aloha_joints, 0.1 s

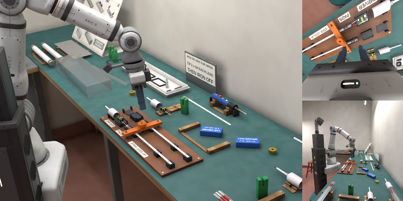R joints 87 5 119 -4 52 0, 74 -418 95, -4 -8 -100, 99 9 -5, 38. Torso joints 305. Base. Camera -1293 -430 761, 90 -1 -43, -5 -100 -8
[1.510, 0.084, 2.072, -0.061, 0.910, 0.003, 0.34, 0.305, 0.000, 0.000, 0.000]

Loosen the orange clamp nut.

[1.573, 0.095, 2.055, -0.031, 0.956, 0.176, 0.34, 0.305, 0.000, 0.000, 0.000]
